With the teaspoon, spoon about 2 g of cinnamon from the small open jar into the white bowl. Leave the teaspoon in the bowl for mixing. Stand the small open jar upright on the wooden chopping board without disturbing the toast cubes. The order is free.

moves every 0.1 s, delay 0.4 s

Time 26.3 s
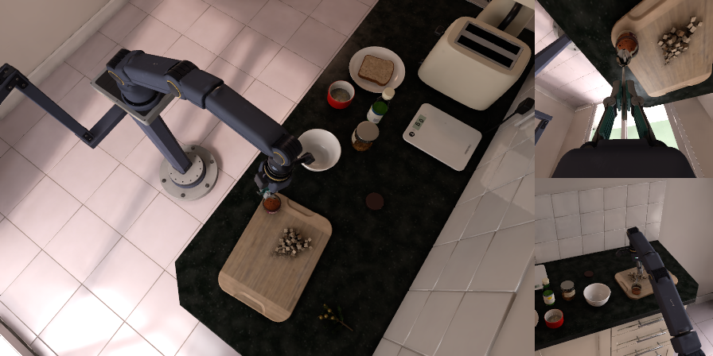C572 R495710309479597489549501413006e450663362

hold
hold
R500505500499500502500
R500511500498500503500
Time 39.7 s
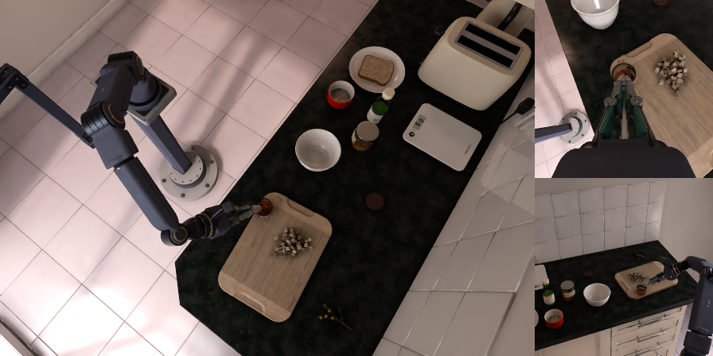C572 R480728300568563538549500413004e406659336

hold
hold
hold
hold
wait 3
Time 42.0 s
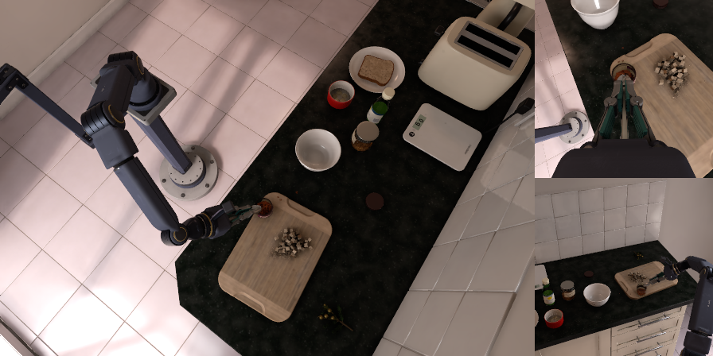C572 R480728300568563538549500413004e406659336

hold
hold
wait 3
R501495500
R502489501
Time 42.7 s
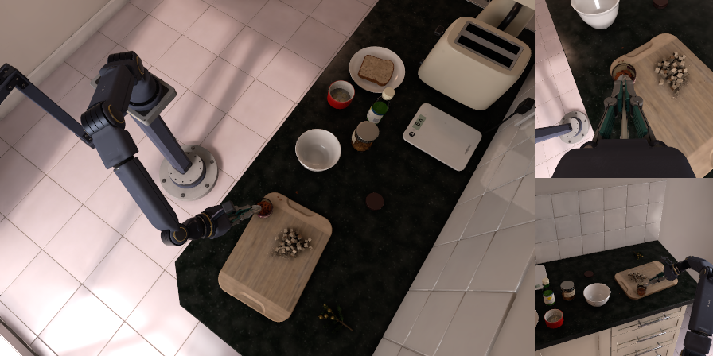C572 R480728300568563538549500413004e406659336

R503484504
R505484509501499499500
R510494521503498496500
R514507533504497494500
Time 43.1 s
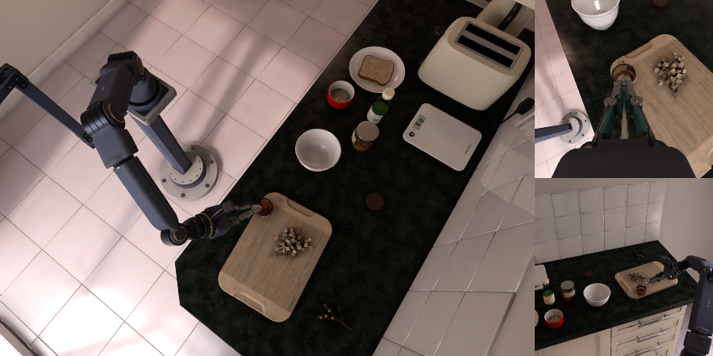C572 R481726300568563538549500413004e407658336

R515514540505496493500
R516516543505495493500
R517517544505495492500
R517517545506495492500
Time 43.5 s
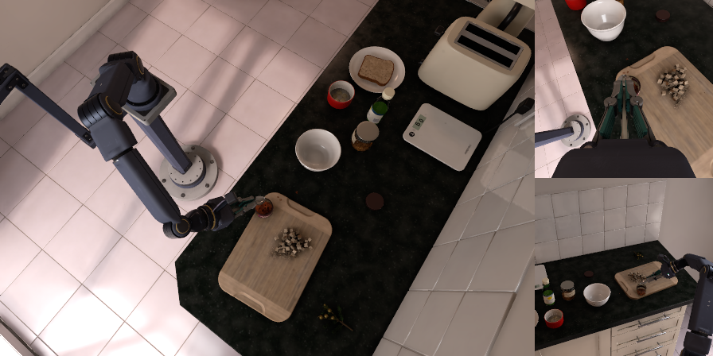C572 R484723307569559541551500414004e407655338

R516516544506496493500
R516516544505496493500
R515517542505495493500
R514519538505496493500e505525488
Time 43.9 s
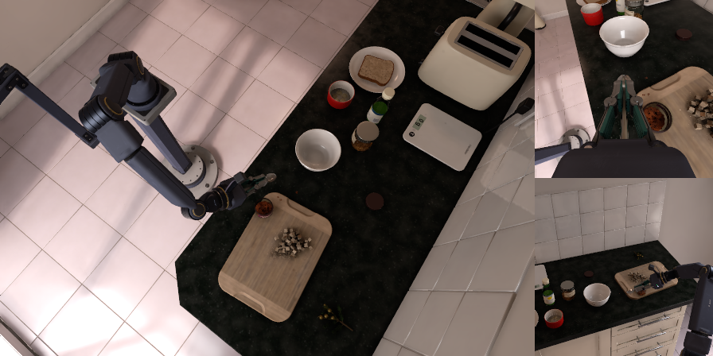C572 R492730326572547550557500418004e407656338

R510521527503497495500e504526488
R505523514502498498500
R502521506501499499500
R500517501
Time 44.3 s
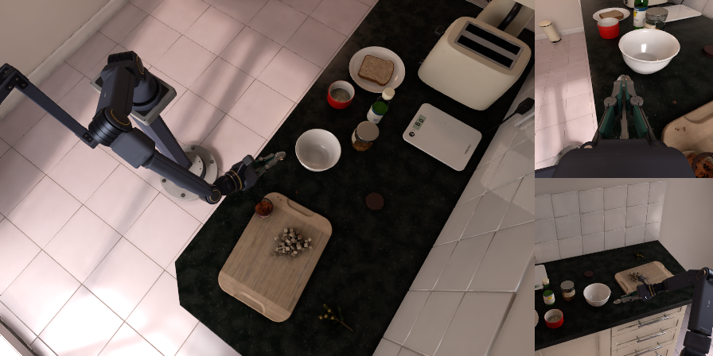C572 R499738345573535558562500422004e409663334

R500511499
R500506499500501500520
R500503500
hold
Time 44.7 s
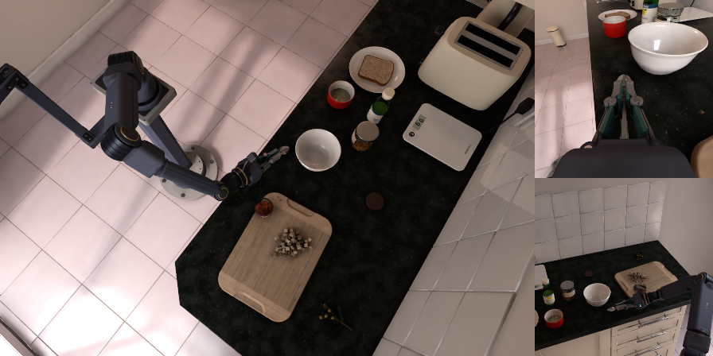C572 R501748351573530561564500423004e411675329

hold
hold
hold
hold
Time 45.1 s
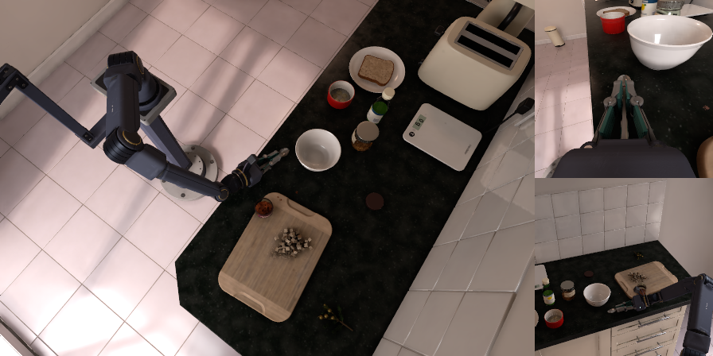C572 R501749351574530560563500422007e411676329

hold
hold
hold
hold
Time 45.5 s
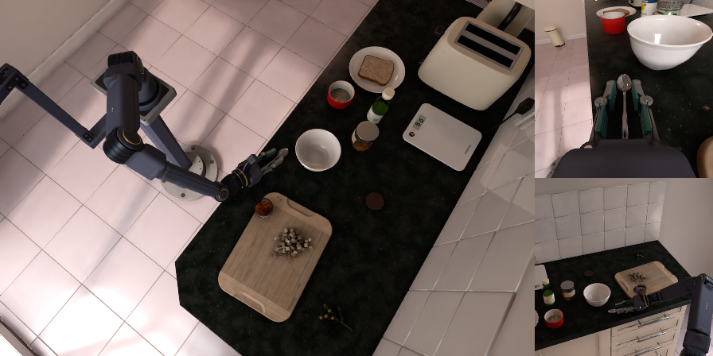C572 R501749351574530560563500422026e411676329

R499493499
R498485498
R497478496499500501500
R496474491499501502540
R493477480498503503540
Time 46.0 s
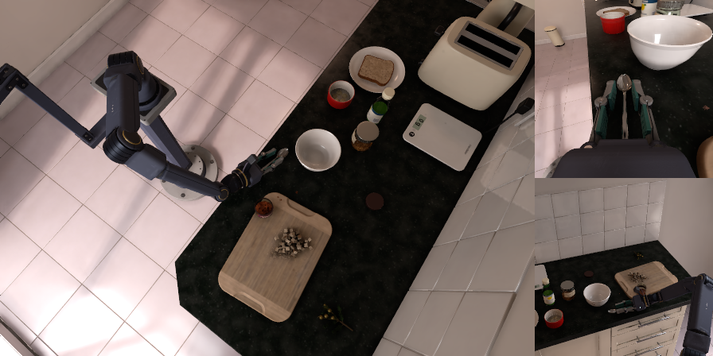C572 R501749351574530560563500422026e411676329

R490482469497505504540
R488485461497506506540
R487488457496507507540
R487489457495507507540
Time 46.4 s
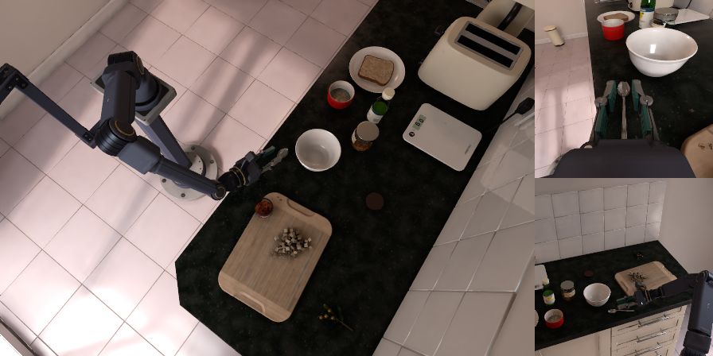C572 R499739347574533559562500422026e408665333

R487489456496507507540
R487488456496507507500
R488489457495507506500
R490491464496506505500
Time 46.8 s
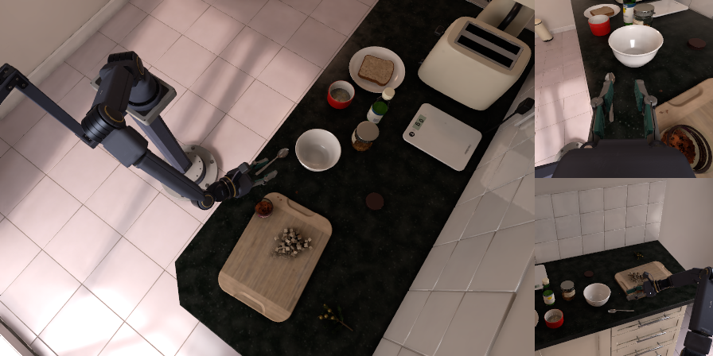C572 R494733332576542551555501417040e406660335

R492493472497505505500
R495496482498503503500
R497498491499502501500
hold
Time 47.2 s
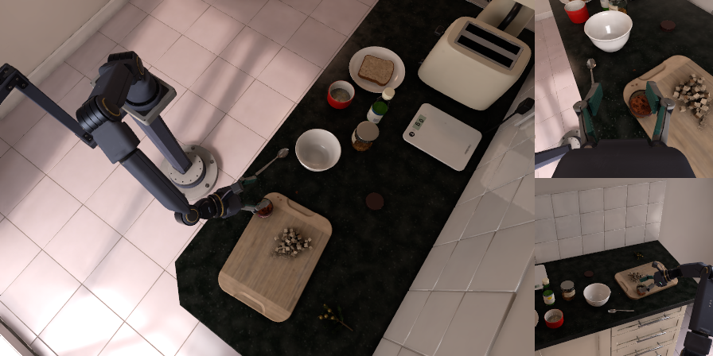C572 R488728313575553539546500411075e405656338

hold
hold
hold
hold
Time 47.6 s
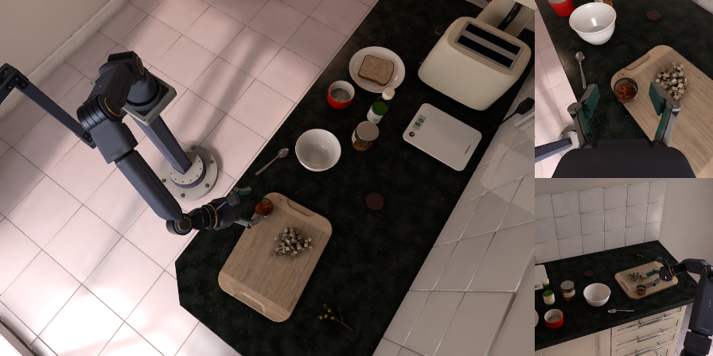C572 R486726304575557534541500409080e406656338

hold
hold
hold
hold
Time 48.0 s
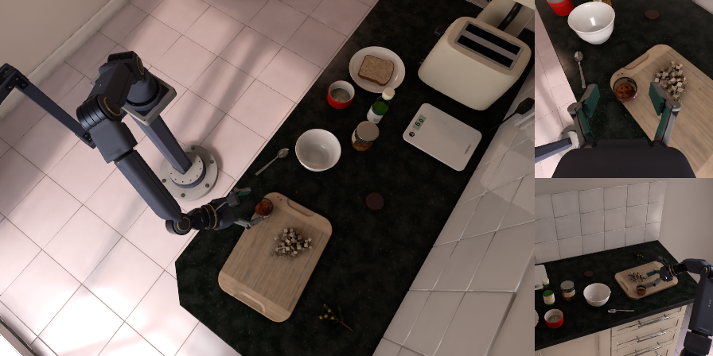C572 R486726304575557534541500409080e406656338

hold
hold
hold
hold
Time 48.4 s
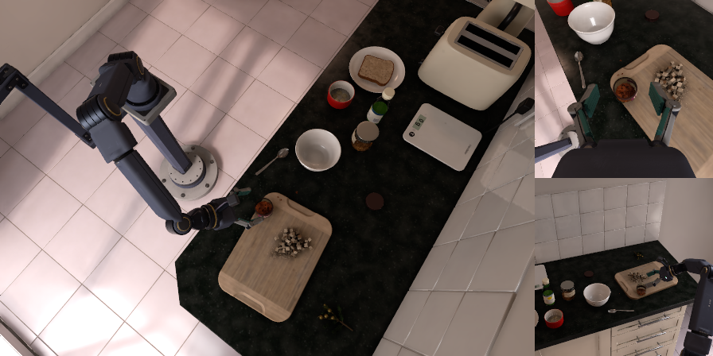C572 R486726304575557534541500409080e406656338

hold
hold
hold
hold
